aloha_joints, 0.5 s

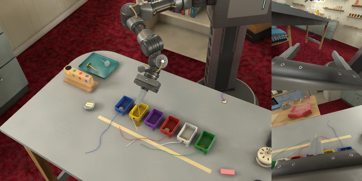R joints 94 74 -98 102 -50 -51 -42, 603 -625 999, 68 -52 -51, -61 -80 1, 0. L joints 52 38 -98 69 -9 60 -143, 474 137 744, -14 -98 -13, -99 14 -3, 110. Torso joints 698. Camera 1514 -609 2062, -68 -2 -73, 7 99 -8
[0.901, 0.667, -1.713, 1.206, -0.149, 1.045, -2.496, 1.00, 1.643, 1.299, -1.716, 1.785, -0.879, -0.896, -0.739, 0.00, 0.698]

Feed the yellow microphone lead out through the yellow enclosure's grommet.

[0.900, 0.670, -1.713, 1.208, -0.148, 1.046, -2.498, 1.00, 1.651, 1.313, -1.702, 1.854, -0.947, -0.933, -0.670, 0.00, 0.698]
